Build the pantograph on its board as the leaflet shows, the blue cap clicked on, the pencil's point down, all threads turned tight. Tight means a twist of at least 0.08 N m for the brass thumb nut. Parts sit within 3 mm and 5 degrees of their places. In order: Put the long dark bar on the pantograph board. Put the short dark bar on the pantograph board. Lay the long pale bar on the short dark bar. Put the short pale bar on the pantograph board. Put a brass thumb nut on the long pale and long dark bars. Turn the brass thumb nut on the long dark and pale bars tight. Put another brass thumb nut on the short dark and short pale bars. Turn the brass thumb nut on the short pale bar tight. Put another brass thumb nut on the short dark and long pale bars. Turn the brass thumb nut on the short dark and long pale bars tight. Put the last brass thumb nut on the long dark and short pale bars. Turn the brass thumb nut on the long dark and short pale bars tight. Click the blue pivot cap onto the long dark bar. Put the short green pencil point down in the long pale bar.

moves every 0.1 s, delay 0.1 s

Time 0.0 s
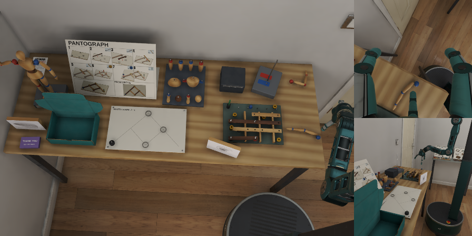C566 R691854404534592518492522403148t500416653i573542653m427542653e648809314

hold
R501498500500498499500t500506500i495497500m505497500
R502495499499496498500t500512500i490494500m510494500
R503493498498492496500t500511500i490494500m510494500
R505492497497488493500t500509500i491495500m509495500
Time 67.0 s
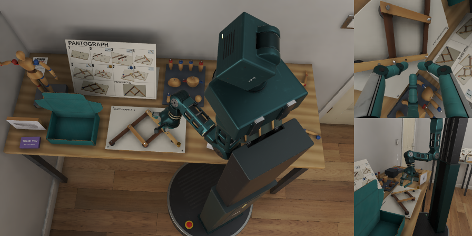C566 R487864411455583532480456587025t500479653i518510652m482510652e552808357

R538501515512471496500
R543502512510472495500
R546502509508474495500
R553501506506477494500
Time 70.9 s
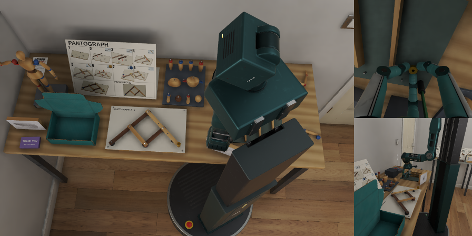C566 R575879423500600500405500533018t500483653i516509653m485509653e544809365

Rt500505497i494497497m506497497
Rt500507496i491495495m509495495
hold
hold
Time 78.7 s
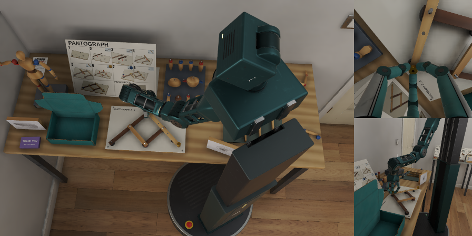C566 R468872425500600500410500457015t500485652i514508652m486508652e508798386

R500500500499499500500t500501500i499500500m501500500
R500498500499498500500t500499500i501501500m499500500
R500494500500497500500t500498500i502501500m499501500
R500490499500496500500t500498500i502501500m498501500
R499488500500494500500t500498500i502501500
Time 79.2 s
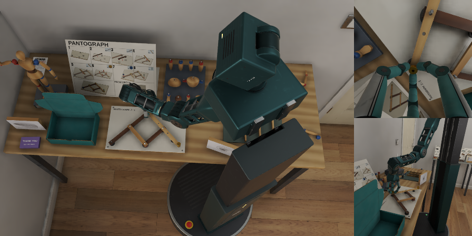C566 R469871425500600500411500455019t500483653i516509652m485509652e509799386

R499490500500493500500t500497500i501500500
hold
R500498500
hold
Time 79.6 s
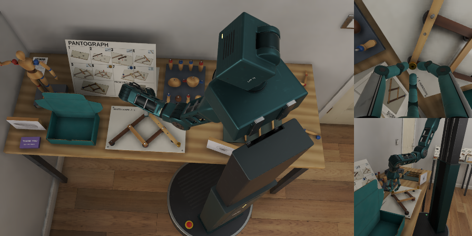C566 R468867425500600500414500448023t500480653i517510652m483510652e510800384

Rm499500500
hold
hold
R500499501
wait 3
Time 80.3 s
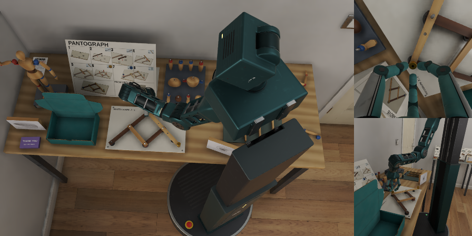C566 R468867425500600500414500448024t500479653i517510652m483510652e510800385

R502499500495489507500t500506500i496498500m504498500
R503499501490479514500
R504500503487474516500t500506500i496498500m504498500
R502501503485473515500t500506500i496498500m504498500
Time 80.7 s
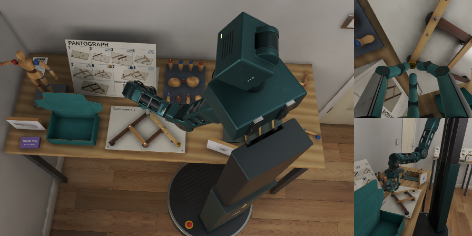C566 R468867425492599492423489437018t500484653i515509652m485509652e516802384

R501502504484473514500t500506500i496498500m504498500
R500502504484473512500t500506500i496498500m504498500
R499501503489472507500t500506500i496497500m504497500
R499501501496474502500t500505500i496497500m504497500
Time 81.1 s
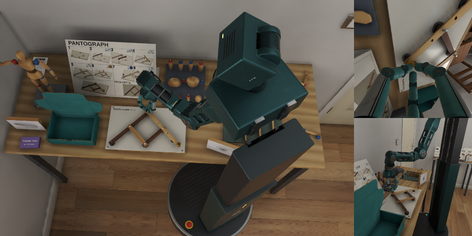C566 R469867425481592465456460420007t500491653i511506653m489506653e521803387

R499507500500483500500i495497500m505497500
R500512499501497500500i495497499m505497499
R502510498500524500500t500504498i496497497m504498497
R503508495499548500500t500505497i491495494m509495494
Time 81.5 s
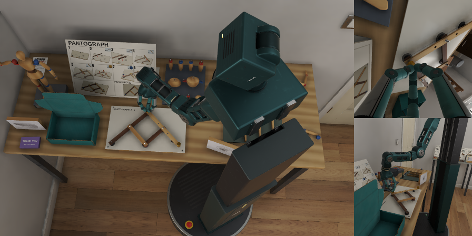C566 R468869426488590458477456413000t500496652i509505654m491505654e519801390

R503507495499561500500t500508496i487492492m513492492
R503507494499563499500t500508496
R502507494499564499500
R502506494499565499500t500506498i491495495m509495495
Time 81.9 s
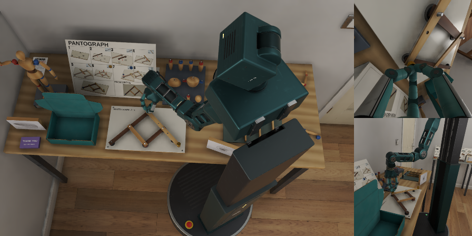C566 R468869426461589477425455452000t500497651i508505653m492505653e525804385

R501506494498564499500t500505498
R499507494498563499500
R498507494497564499500i491495495m509495495
R497506495497564499500t500505498
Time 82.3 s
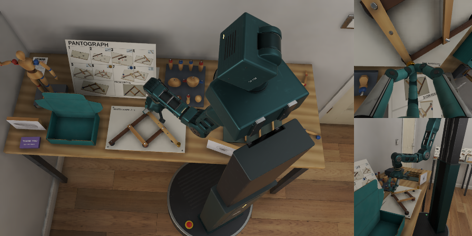C566 R469869425457589516416455529000t500497652i509505653m491505653e529806379

R497506495497563500500
R496507496498563500500
R495507497498563500500
R495506499498564500500
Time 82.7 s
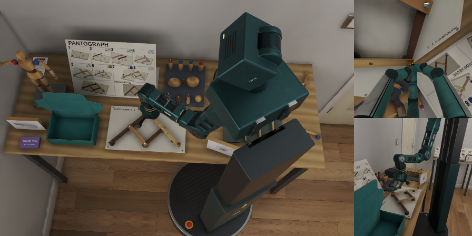C566 R469869425485589543470455584000t500498651i509505653m491505653e526806378

R495506500498563501500
R496506501498564501500t500503498
R497506501498563501500i490494495m510494495
R499506501499564500500t500504498i489493494m511494494
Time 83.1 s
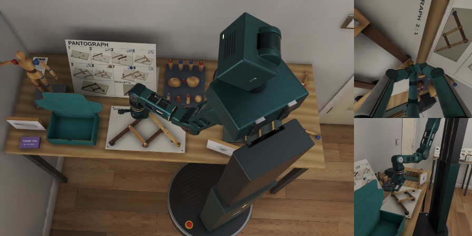C566 R468869425523590538546455577000t500499651i509505653m491505653e518803382

R500506501499563500500t500506497i488493493m512493493
R500506502499564501500t500507497i487492492m514492492
R501506502499564501500i486492492
R501505502499560501500
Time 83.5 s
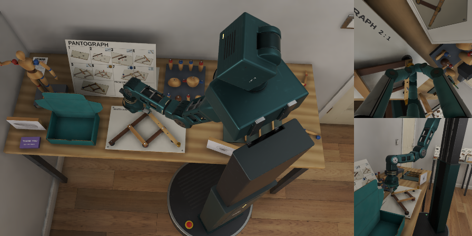C566 R468869425544590507589456513000t500499651i509505653m491505653e512799388

R501499500500539500500
R500494498500513500500
R499494496500481500500
R499497496500457500500t500508495
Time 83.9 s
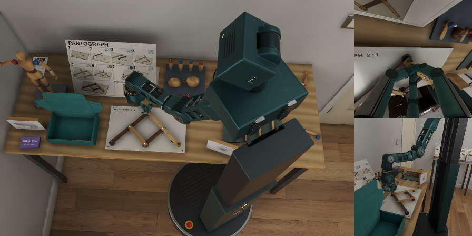C566 R468868425540590482583456464000t500497652i508505653m492505653e512799390

R500499496501444500500
R502500496501442500500
R502500496500441500500
R502500497500442500500
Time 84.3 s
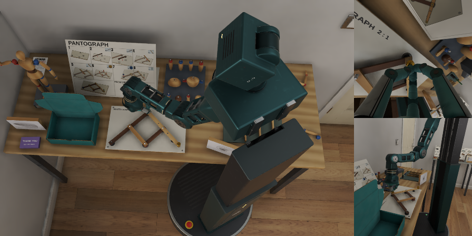C566 R468867424542590513586456525000t500496652i508505653m492505653e514801386

R502500498500442500500t500506497i491495495m509495495
R503500499500442499500t500502499i495497497m505497497
R503500500500442499500
R503501500500442500500i495497497m505497497
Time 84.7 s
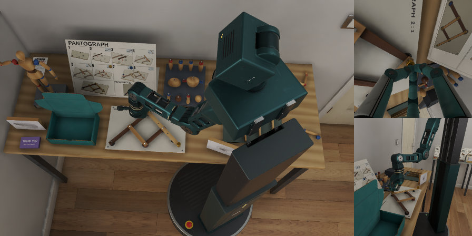C566 R468867424519590539540456580000t500496652i508505653m492505653e520804381

R504501501500442500500i495497497m505497497
R503500501500442500500
R503500502501442499500t500502498
R502500502501441499500i495497497m505497497
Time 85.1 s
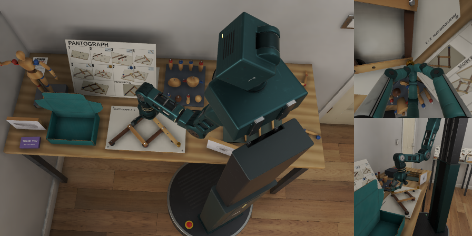C566 R469867424484590541469456584000t500495652i509505653m491505653e527806378

R501500502500442500500
R501500503500442500500m504498497
R500500503501441500500
R500500503501442500500
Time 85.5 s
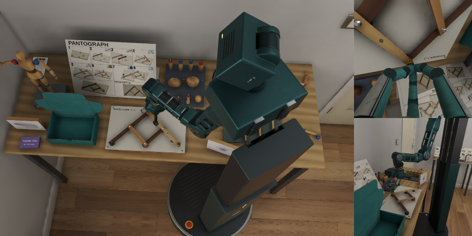C566 R469867425459590516417456534000t500495652i508505653m492505653e529806379

R499501503501442499500t500502499i496498498
R499500503501442499500
R498500503501441500500
R498500502500445500500
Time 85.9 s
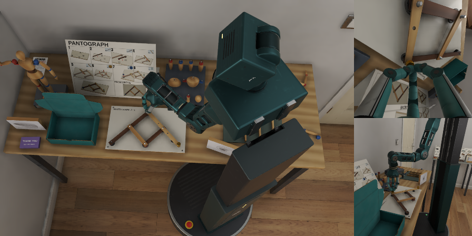C566 R469867425460590481419456462000t500495652i509505653m491505652e525805384

R499500501501465499500
R500500500501486500500
Rm504498498
hold
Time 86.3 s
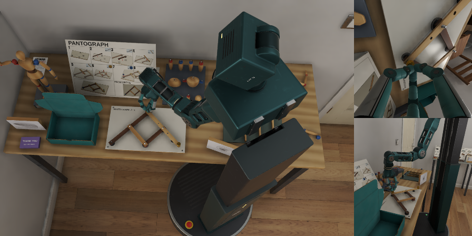C566 R468867426475590464449456426000t500495652i509505653m491505652e521803388

R500499500500500500500t500501499
R500500500
R500504500i497498498
R500510499
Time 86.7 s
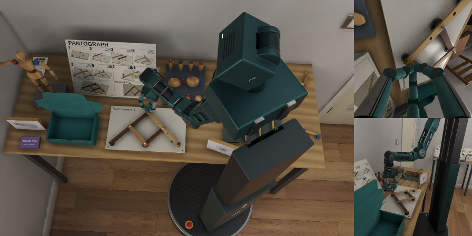C566 R469867425475590464449456426000t500495651i509505653m491505652e522803388

R500511499500513500500
R501507497500535500500t500502499i495497497m505497497
R502506495499551500500t500503498i491495494m509495494
R501505495499558500500t500504497i489494493m511494493
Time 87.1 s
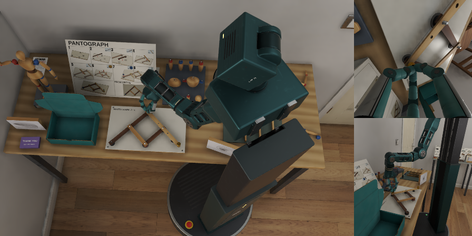C566 R469869426468590470435456438000t500497650i509505653m491505652e523803387

R500505495499559499500t500506498
R499505495499559499500i488493493m511494494
R499505495499558500500t500494502i499499499m501500499
R498505496499559500500t500497500i495497497m505497497
